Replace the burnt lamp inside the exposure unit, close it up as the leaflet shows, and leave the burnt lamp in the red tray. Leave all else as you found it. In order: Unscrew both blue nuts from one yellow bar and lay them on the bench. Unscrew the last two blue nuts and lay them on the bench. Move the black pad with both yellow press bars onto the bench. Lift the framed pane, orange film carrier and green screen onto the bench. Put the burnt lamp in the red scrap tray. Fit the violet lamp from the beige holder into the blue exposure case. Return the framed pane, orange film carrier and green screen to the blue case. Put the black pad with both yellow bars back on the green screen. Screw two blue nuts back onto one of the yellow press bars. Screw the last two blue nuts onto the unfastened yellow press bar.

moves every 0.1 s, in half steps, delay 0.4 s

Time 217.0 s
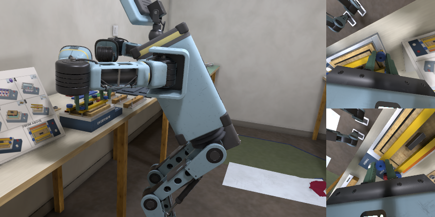C517 R435590562500600499403500475026e434532639 L420591517500600501404501474026e436540441

R500498500502612501500 L499498497498610504500e500498500
R500498500501612503500 L499498497498610504500
R500498500502612501500 L499498497499612502500
R500498500502612501500e503482495 L499498497499612502500e501498498
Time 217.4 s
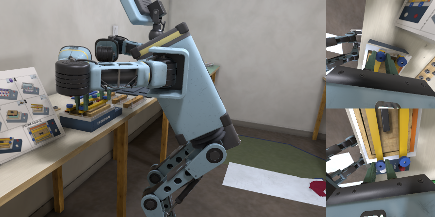C517 R435590562500600499412501547026e434529639 L420591517501600501412501547026e436541441

R500498500502610501500 L499498497501612503500
R500498500502610501500 L499498497501610503500
R500498500504612502500 L499498497499610502500e501500498
R500498500504612502500 L498498499499612502500
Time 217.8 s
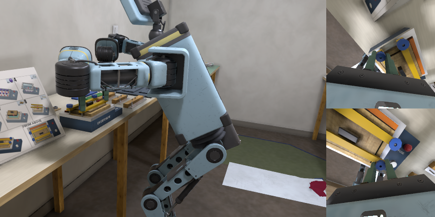C517 R435590562500600499478501598026e435526638 L420591516501600500477500597026e436541441

R500498500502612501500e504478493 L498498499499612502500
R500498500502612501500 L498498499499610502500
R500498500502582501500 L500498500499582502500e500496500
R500498500500536500500 L500498500499536502500
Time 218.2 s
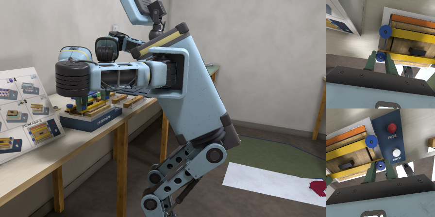C517 R435590562500600500559500581026e435523638 L420591516500600500558500581026e436542441

hold
hold
hold
hold
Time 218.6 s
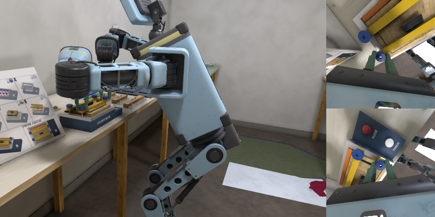C517 R435590562500600500594500535026e436520637 L420591516501600500593500536026e436541441

hold
L500496500
R500496500
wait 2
R500496500500452500514 L500496500500454500515
R500496500501406498507 L500496500500406500507
R500498500501390498500 L500496500500390500500e500494500
R500502500499388497500 L501502498500390500500
R500500500498388499500e499510502 L501502498500388500500
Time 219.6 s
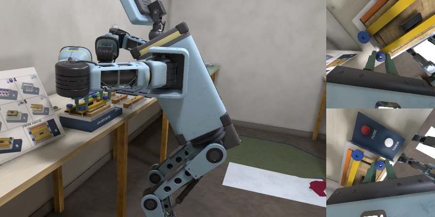C517 R435590562499600500588500548028e435521637 L420591516501600500587499549029e436542441

R501500498500388500500 L500500500500388500500
R503500499500388500500 L500498500500388500500e500494500
R500502500500390500500 L500500500500388500500
R499502502500390500500 L499502502501390498500
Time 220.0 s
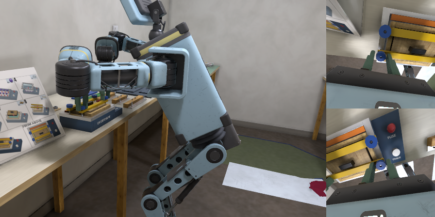C517 R434589562500600500522500598033e435524638 L420591516500600500521500598033e436541441

R500500500499388497500 L500502500501390498500e500496500
R500498500499388497500 L500500500500388500500
R500500500500388500500e499506502 L500498500500388500500
R500500500500388500500 L500500500500390500500
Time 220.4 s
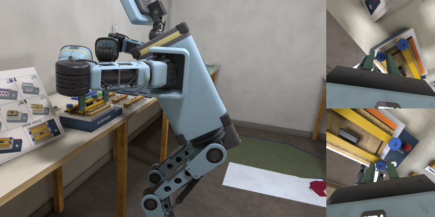C517 R435590562500600500433500574033e434528638 L420591516500600500432500573033e436541441

R501500498500390500500 L500500500500388500500e500494500
R500500500498390499500 L500500500503388499500
R500500500499388497500 L500500500503390499500
R500502500501388498500 L500500500501390498500e500496500
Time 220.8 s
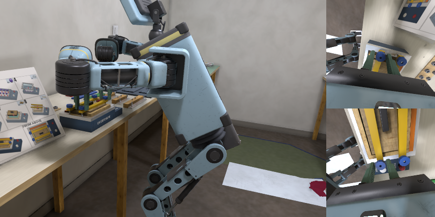C517 R435589562500600500400500508033e434530638 L420590516500600500400500507033e436540441

R500500500500388500500 L500500500500388500500
R502500501500388500500e499504497 L500500500500388500500
R500500500500390500500 L500500500501388498500
R500500500500390500500 L500498500501388498500e500494500
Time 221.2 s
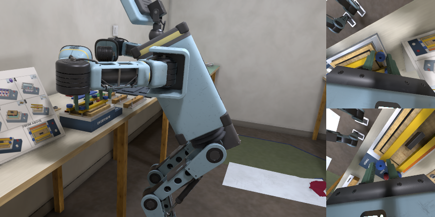C517 R435589562500600500428500430033e434533638 L420591516500600500429500430033e437539440

R500500500499388497500 L500500500500390500500
R500500500501388498500 L500500500500390500500
R500500500500390500500e501502498 L502500501501388498500e500496496
R500500500500396500487 L500500500503394499487
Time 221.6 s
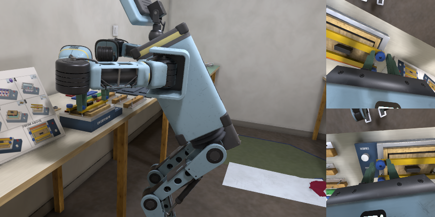C517 R435589562500600500516500401033e434534638 L420590516500600500517500402033e436539441

R500500500500464500500 L500500500500466500500
R500500500500554500500 L500500500500556500500
R501500498500602500500 L500500500500600500500e501498498
R501500498500612500500 L500500500499610502500
